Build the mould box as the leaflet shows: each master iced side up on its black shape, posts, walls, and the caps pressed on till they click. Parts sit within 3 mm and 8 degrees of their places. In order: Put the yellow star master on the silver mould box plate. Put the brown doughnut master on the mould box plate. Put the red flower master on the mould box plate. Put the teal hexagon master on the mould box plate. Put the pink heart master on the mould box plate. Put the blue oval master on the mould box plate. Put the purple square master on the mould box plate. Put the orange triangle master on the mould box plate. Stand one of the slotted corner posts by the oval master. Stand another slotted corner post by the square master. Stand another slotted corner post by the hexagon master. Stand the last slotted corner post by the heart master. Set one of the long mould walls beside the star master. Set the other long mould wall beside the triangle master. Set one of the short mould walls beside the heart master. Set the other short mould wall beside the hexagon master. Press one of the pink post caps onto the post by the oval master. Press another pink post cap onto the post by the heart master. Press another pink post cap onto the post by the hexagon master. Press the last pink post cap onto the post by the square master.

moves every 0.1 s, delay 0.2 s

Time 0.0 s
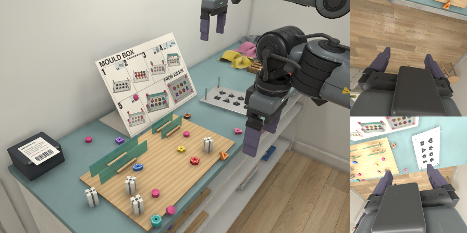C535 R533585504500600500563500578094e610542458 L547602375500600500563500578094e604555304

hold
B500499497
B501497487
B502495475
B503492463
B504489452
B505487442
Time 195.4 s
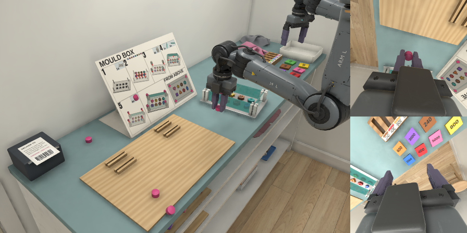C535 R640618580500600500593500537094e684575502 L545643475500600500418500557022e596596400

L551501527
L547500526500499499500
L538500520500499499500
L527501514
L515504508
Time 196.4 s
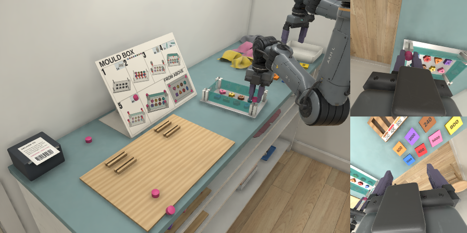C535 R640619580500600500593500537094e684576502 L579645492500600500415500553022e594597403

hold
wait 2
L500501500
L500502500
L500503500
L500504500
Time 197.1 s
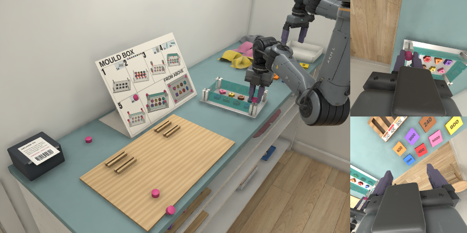C535 R640619580500600500593500537094e684576502 L579646492500600500415500553022e594597403

L500505500
L500505500
L500505500
L500505500
L500505500
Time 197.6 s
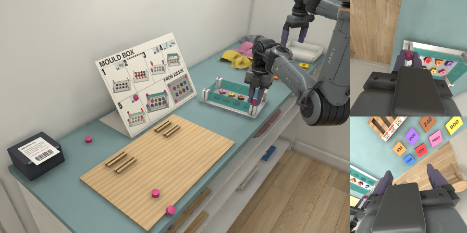C535 R640619580500600500593500537094e684576502 L579648492500600499415500553022e594597403

L500506500
L500507499
hold
hold
L500504499500500500515
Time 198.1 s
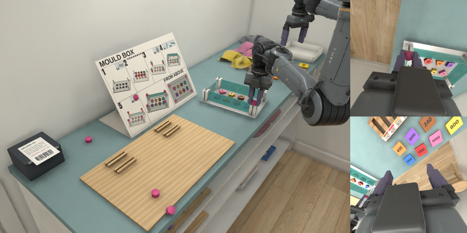C535 R640619580500600500593500537094e684575502 L579649492500600500415500553022e595597403

L500501499500500500507
hold
hold
L500499500
hold
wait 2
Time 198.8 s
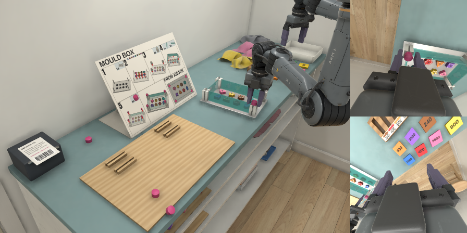C535 R640619580500600500593500537094e684576502 L579649491500600500415500553029e595597403

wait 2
L500495500
L498489498
L492487492
L485489483500499500508
L475494471
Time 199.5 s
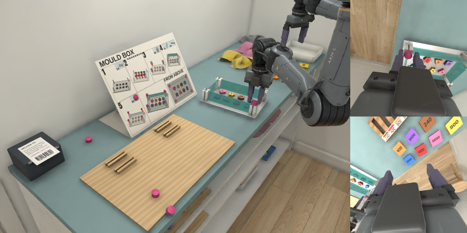C535 R640618580500600500593500537094e684576502 L577645490500600500415500553029e594597402

L466499461500498500500
L461500456
L459500455499498501500
L459500454499497501500
L459500454e524498497
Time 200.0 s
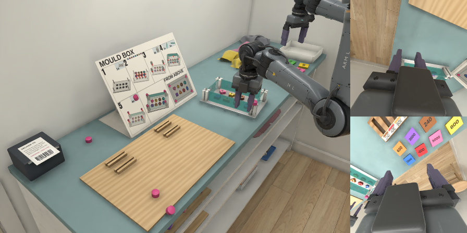C535 R640619580500600500593500537094e684576502 L559643469500600500414500551037e600595390

L459501454500498500500e522499505
L459501454500498500500
L458500454500498501500
L458500454500498501500
L459500455499498500500
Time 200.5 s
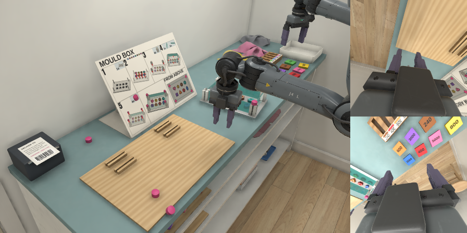C535 R640619580500600500593500537094e684576502 L536644443500600500412500547037e610595393

L458500455499498500500
L458500454500498501500
L458500454500498501500
L458500455499498500500
L457499455499498500500
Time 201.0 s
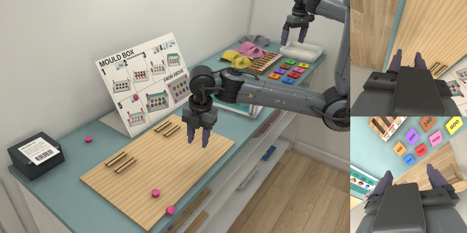C535 R640619580500600500593500537094e684576502 L513644418500600501410500543037e601597403

L457499454500498501500
L460500456500498501500
L464504461
L470508468
L480509480
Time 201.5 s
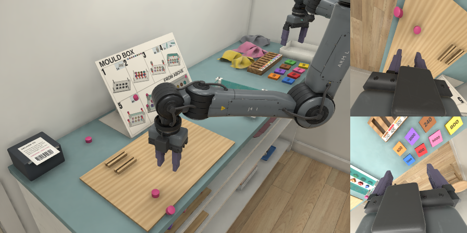C535 R640619580500600500593500537094e684576502 L491644393500600501408500540037e580595403

L491509491
L497506497
L499503499
hold
hold
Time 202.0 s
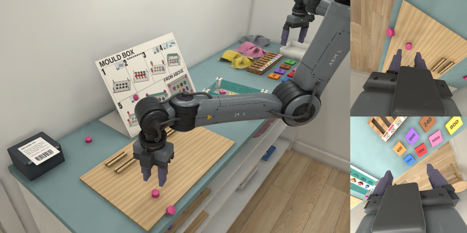C535 R640619580500600500593500537094e684576502 L485648387500600500409500540037e574593403

hold
L499502500
L499506499
L499514499
L500522500
L500526500
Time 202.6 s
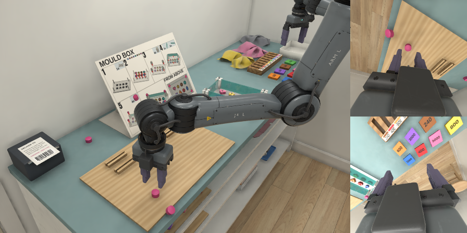C535 R640619580500600500593500537094e684576502 L485651387500600500409500540037e574593403

L500525500
L500517500
L500508500500500500463
L500503500
hold
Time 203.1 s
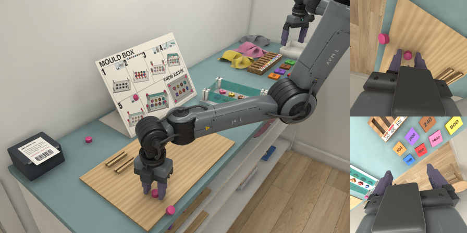C535 R640619580500600500593500537094e684576502 L485662387500600500409500540037e572593405

hold
hold
hold
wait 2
L501495502
L502488506
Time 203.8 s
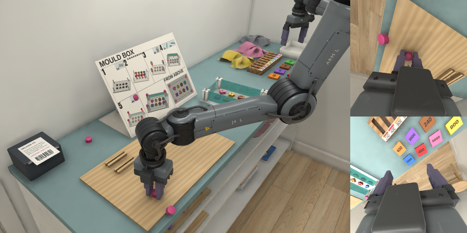C535 R640619580500600500593500537094e684576502 L485662387500600500409500540022e572593405

L506475517
L512463531500499500500
L518464545
L523472554500499499500
L524484559500498499500
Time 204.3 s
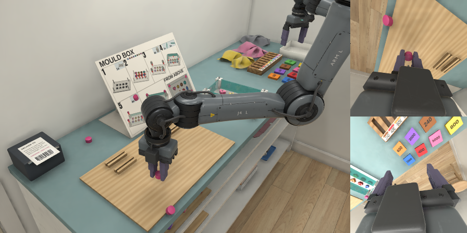C535 R640619580500600500593500537094e684576502 L490648400499600500408499540022e580595405

L524494560
L524499560
L524501561501499500500e511501506
L524501560501498500500e507501507
L524500560
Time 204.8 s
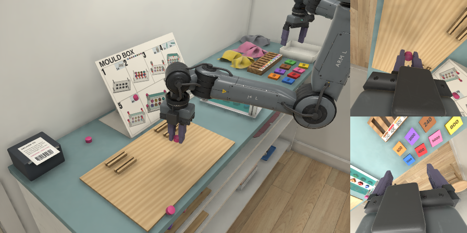C535 R640619580500600500593500537094e684575502 L504643433500600499407500538022e588596405

L524500559500499499500
L523500560500498500500
L523500560
L524500560501499500500
L524500559501499499500
